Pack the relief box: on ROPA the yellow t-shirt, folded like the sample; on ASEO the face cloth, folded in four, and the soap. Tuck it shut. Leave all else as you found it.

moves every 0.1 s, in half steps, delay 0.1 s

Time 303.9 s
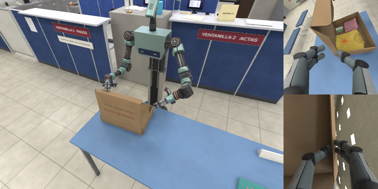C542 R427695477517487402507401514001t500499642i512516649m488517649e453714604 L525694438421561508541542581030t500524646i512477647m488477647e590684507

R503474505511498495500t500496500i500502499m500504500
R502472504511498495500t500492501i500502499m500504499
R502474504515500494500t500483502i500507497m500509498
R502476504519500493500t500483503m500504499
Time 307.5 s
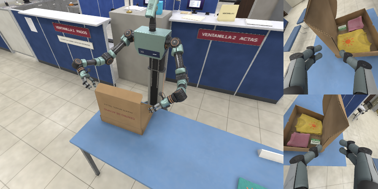C542 R391695493557559443465455418044t500469646i512530647m488530646e411679586 L516704437421561504536541583045t500531646i512469647m488470647e584689509

R508556476508500498500 L487512502
R519548479 L489512501500498500500
R517530489 L494508501
hold
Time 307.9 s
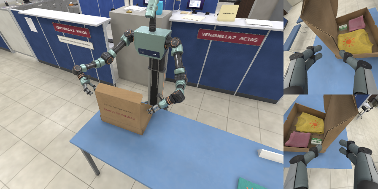C542 R393706487558561446465460416044t500469646i512530647m488530646e413673577 L514707436421561504536541584045t500531646i512469647m488470647e582689509

R502498504
L500496504
hold
hold
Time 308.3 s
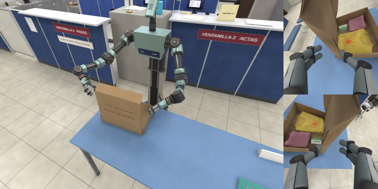C542 R393707487558561446465459416044t500469646i512530647m488530646e414673577 L514707437421561504535541584045t500531646i512469647m488470647e581690509

hold
R504498503
R505496502 L504498503
hold
hold
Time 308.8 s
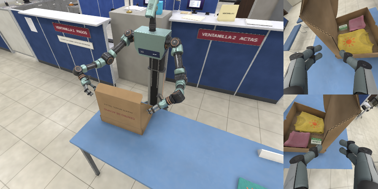C542 R393707487558561446465459416044t500469646i512530647m488530646e414674577 L514707437421561504535541584045t500531646i512469647m488470647e582690509

hold
R511498503502500499500 L493496508502500499500
R521498502504500498500 L485496514504500498500
R525498505504500498500 L483496520504500498500
R524496508504500498500 L489496522504498498500
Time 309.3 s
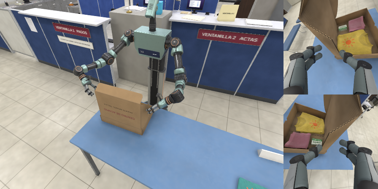C542 R395707487558562447464461415044t500469646i512530647m488530646e415675577 L512707438421561504536540585045t500531646i512469647m488470647e581690510

R522498513 L492498524
R522498516 L496498527502500499500
R521500519 L498500528
R523500518 L498500526
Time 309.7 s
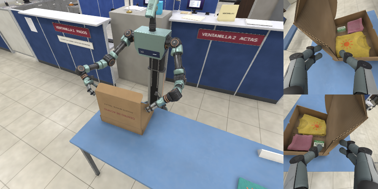C542 R400707489559562448464462415044t500469646i512530647m488530646e417680580 L510707442422562505535537586045t500531646i512469647m488470647e581693512

R523502518 L496502527
R522502516 L496502527i500501500
R520502517 L497502529
R521502519 L498502528
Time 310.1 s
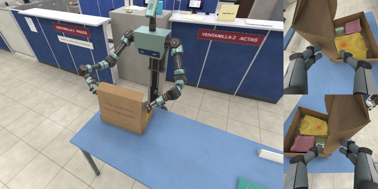C542 R404708492558562448464462415045t500469646i512531646m488530646e418686584 L510707447422562505535537586045t500531646i512469647m488470647e583696515

R523504518 L498504526
R524504517 L496504527i500501500
R523506518 L498506528i500501500
R518506518 L500506527
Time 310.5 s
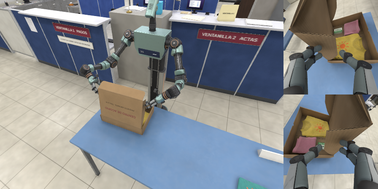C542 R407709495558562448464462415045t500469646i512531646m488530646e419690589 L509709452422562505535537586045t500531646i512469647m488470647e585698519

R516506519 L504506525i500502500
R515508521 L506508524
R514508522 L506510524
R511508521500498500500 L507508523
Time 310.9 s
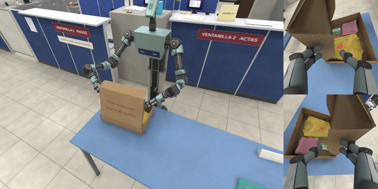C542 R410710499559562448464462415045t500469646i512531646m488530646e420694593 L510710457422562505535537586044t500531646i512469647m488470647e588700522

R509510522 L509508522
R509510522 L509510522
R509512522 L509510522
R508510520 L509510522i500500499
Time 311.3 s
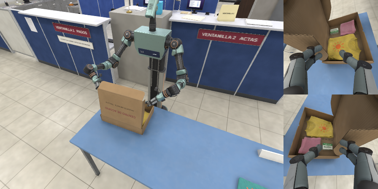C542 R412713503559562448464462415045t500469646i512531646m488530646e421697598 L512713461422562505535537586044t500531646i512470647m488470647e591702526

R508510520 L508510520i500499500
R508510520 L508512520
R509512522 L510512520
R508512520 L510512520
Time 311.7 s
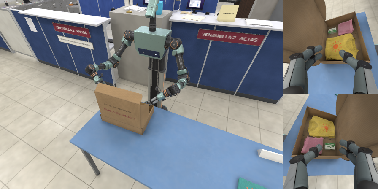C542 R414715507559562448464462414045t500469646i512530647m488530646e421699603 L513715465422562505536537586044t500531646i512470646m488470647e595703529

L506506512
R503500505
hold
hold
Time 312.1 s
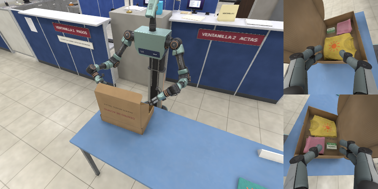C542 R415717510559562448464462415044t500469646i512530647m488530646e422700606 L515717468422562505536537586044t500531646i512470647m488470647e597704531

hold
hold
R499498503
hold
hold
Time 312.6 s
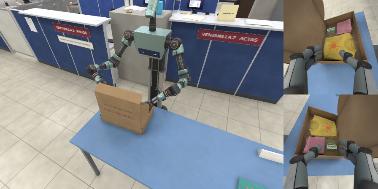C542 R415717510559562448464462414044t500469646i512530647m488530646e422700606 L514717468422562505536537586044t500531646i512470647m488470647e597704531

hold
R477496503495498503500t500492500i500508500m500508500 L520498486495502503500t500508500i500492500m500492500
R454494503491496505500t500490500i500510500m500510500 L535494468488504504500t500510500i500490500m500490500
R445494501488494506500 L542492458487506505500
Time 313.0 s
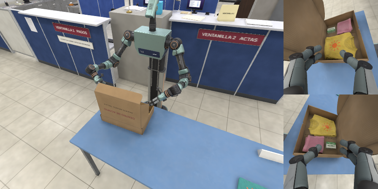C542 R411717510559561447466460415051t500466646i512534647m488534647e421699606 L517717466421562505536540584051t500535646i512467647m488467647e599703531

R445492499487494509500 L537492458487508505500
R446490492487494509500 L534492456484508504500
R450488485484492508500 L525490453482506505500
R458486474480490510500 L512486453479508506500
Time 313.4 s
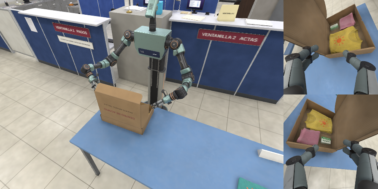C542 R400715508558559444472450418064t500459646i512540646m488540646e415694603 L524715456420559502539550577063t500541646i512460647m488460647e603698526

R464484465480490513500 L499484454477510507500
R475482455478490514500 L483482455474512507500
R483480450476490515500 L475482456474512507500
R491480448478490514500 L472480458475510508500
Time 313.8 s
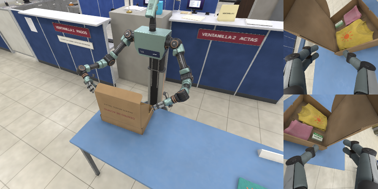C542 R393712500558555440483436425064t500459646i512540646m488540646e413688595 L523712445417555499542564564064t500541646i512460647m488460647e599696521

R494478449478490514500 L472480458475510508500
R499480449478490514500 L470482459474510507500
R500484448478490514500 L467484461476510506500
R508488449484492508500 L462486465482506505500
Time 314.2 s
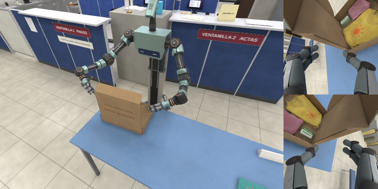C542 R391708488558550436496423436064t500459646i512540646m488540646e413680584 L516709436414550496543577547064t500541646i512460647m488460647e590694515

R513490451493496504500 L457490473490504503500
R520492452 L449492483
R524494459 L448494491
R517496480 L470496498
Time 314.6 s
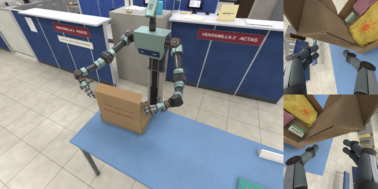C542 R394707477559548435500420440064t500459646i512540646m488540646e414668573 L506707430412548496542581541064t500541646i512460647m488460647e579690509

L489496501
hold
hold
L502498504
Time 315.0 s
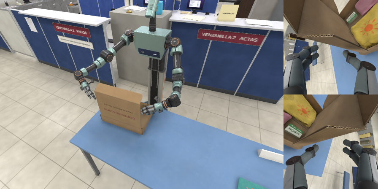C542 R395707474558549435500420440064t500459646i512540646m488540646e415663570 L503707430413548496542581541064t500541646i512460647m488460647e576689509

hold
R508496503 L496498505
R521494501498500501500 L488498508
R530494502 L482498514502498499500
R531496504500500500500 L482498518
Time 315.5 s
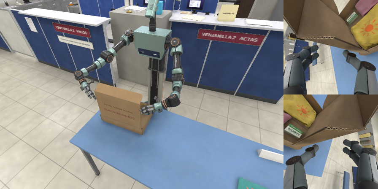C542 R396707474558549435500420440064t500459646i512540646m488540646e416667571 L502707430413548496542580541064t500541646i512460647m488460647e575690509

R530494505502502499500 L482496523503500501500
R531496509 L483496524
R531498511501500497500 L487496527503500501500t500499499
R528498515 L490496530
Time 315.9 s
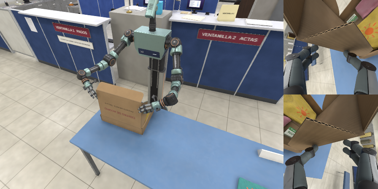C542 R402707474557550435500420439065t500458646i512540646m488540646e419678575 L499707434413549496543580543065t500543646i512460647m488460647e574692511

R525498519t500502499 L496496531
R523498522 L500498531t500496500
R520498526 L505498531
R518498527t500503500 L507498530t500495500
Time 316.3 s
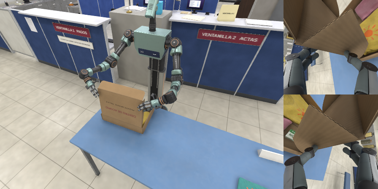C542 R406707478558550435500421439066t500457645i512540646m488540646e421684579 L498707439413550496543579543066t500544645i512460647m488460647e576696515

R518500527 L507500530
R517502525t500504500 L506500529
R517502525 L506500529t500495501
R517504525t500504501 L505500531
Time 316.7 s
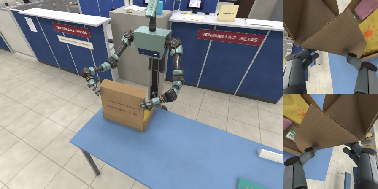C542 R408707483557550435500421439065t500458645i512540646m488540646e422690585 L500708444413550496543579543065t500542645i512460647m488460647e580699519

R517504525 L505502531
R516504523 L505504531
R518506522 L506504529
R516506523t500501500 L506504529t500498500
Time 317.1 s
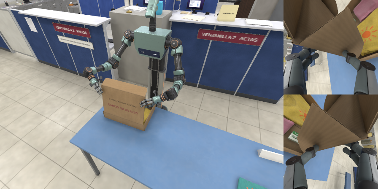C542 R411709488558550435500421439063t500460646i512540646m488540646e422694591 L502709450413550496543579543062t500540646i512460647m488460647e584702523

R515506524497500499500 L506506529499500503500t500499500
R513508525t500499500 L507508528
R513510525497500499500 L507508528t500501500
R513510525 L509508527499500503500t500502500
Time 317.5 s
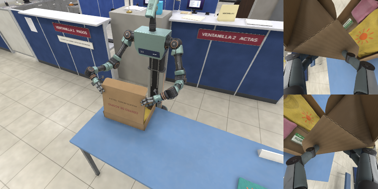C542 R414710493558549435500420440062t500461646i512540646m488540646e423698596 L504711455413549496543580543061t500538646i512460647m488460647e587704527

R512508519t500499500 L506506521
Rt500499500i500499500 Lt500502500
R502500504 L501500506
Rt500499500
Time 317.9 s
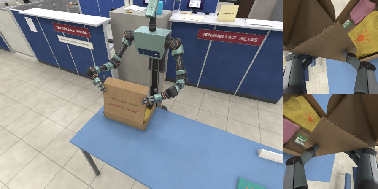C542 R415712497558549434500420440064t500460645i512541646m488540646e424700601 L505712459413548495542580542063t500540646i512460647m488460647e591705530

Ri500498500 Lt500501500
Rt500502500i500499500m500497500 Lt500498500m500503500
R501506506t500506500i500495500m500495500 L505504506t500496500i500503500
R499512512t500514498i500490499m500490499 L509512509498502501500t500490499i500507499m500507499
R499518516497500499500t500521496i500484498m500486498 L511516512t500486498i500511499m500510499
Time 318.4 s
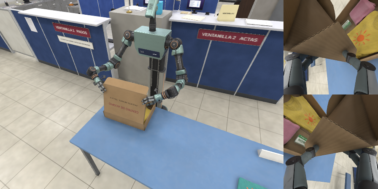C542 R415713497558549435500420440060t500461645i512541647m488537646e424700601 L505713459413548496542580542061t500539645i512459647m488462647e591705530

R504518516496500500500t500516496i500486498m500490498 L508518516496500502500t500489498m500508499
R506518517494502501500t500511498i500486498m500492499 L506518517495500503500t500491498i500511499m500506499
R508518516495502503500t500504500i500489499m500497500 L506518517495500503500t500495500m500503500
R506518517495500503500t500501501i500491500m500500501 L506518517495500503500t500498500m500501500
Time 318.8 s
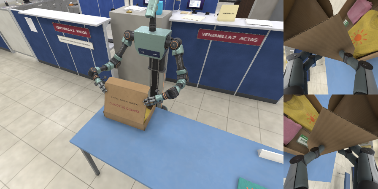C542 R416717501557547433500418443037t500476643i512534646m488525645e424702605 L507717462412547495542582540044t500529644i512464646m488471646e594706534

R507520514492500502500t500499502i500493500 L506518515492500502500t500499501i500506500
R507522514492500502500t500498502 L506520515493500504500t500500501
R507520514493500504500i500496500m500501501 L506518515493500504500m500499501
R508518516493500504500t500498501m500501501 L506516517493500504500i500503500
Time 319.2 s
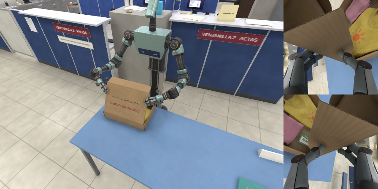C542 R417721504556545431502416446037t500475645i512531646m488526646e426704611 L509721465411546493540584536042t500529645i512468646m488472646e597707538

R509516518493500504500i500497500m500501501 L507516519493500504500
R509516518492500502500t500498500m500501500 L507516519493500504500t500501500
R508516516492500502500i500498500 L507516519493500504500
R508516516495500503500t500500501i500497500m500499500 L507516519495500503500
